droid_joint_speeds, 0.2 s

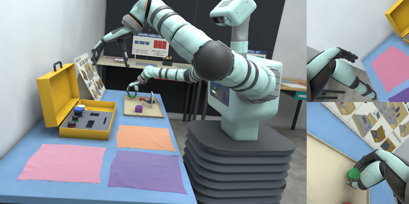R joints -6 69 20 67 91 -59 5, 375 -722 33, 0 0 -100, 92 -39 0, 25, tips 13 19 105, 17 57 105, 3 57 105. L joints 100 60 -52 99 113 -117 98, 548 153 372, 0 0 -100, -100 0 0, 81, tips 13 10 103, 18 -89 104, 3 -90 105. Torso joints 224. Base. Camera 566 955 488, -19 -94 -28, -98 17 11

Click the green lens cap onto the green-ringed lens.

[-0.21, 0.25, 0.22, 0.20, 0.20, -0.22, 0.24, 0.87, 0.000, 0.000, 0.000, 0.000, 0.000, 0.000, 0.000, 0.000, 0.000, 0.00, 0.00, 0.00, 0.00, 0.00, 0.00, 0.00, 0.00, 0.000, 0.000, 0.000, 0.000, 0.000, 0.000, 0.000, 0.000, 0.000, 0.000, 0.000, 0.000, 0.00]
